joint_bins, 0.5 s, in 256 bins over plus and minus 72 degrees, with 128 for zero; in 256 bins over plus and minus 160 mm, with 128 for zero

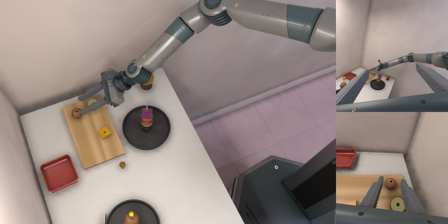R joints 56 63 -90 66 9 -17 -89, 740 -676 79, 78 -22 -59, -28 -96 0, 47. L joints 29 34 1 139 -74 68 9, 428 95 524, 12 -99 -7, -91 -14 38, 128. Torso joints 895. Camera 859 -3 1285, -28 -37 -89, -86 50 6

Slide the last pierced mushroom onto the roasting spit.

121 116 135 105 123 139 129 93 128 128 128 128 128 128 128 255 128
